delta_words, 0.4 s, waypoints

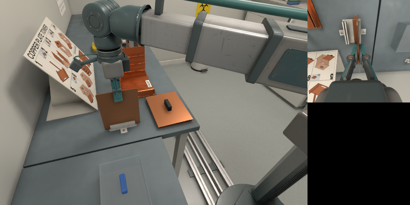R -113 335 408, 1 100 -3, 27 -3 -96, 2. Base. Camera 480, 0 66 75, 100 0 0

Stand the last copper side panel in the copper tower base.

R right 2 up 44 away 9 tipaway 0 close 2 B500500500
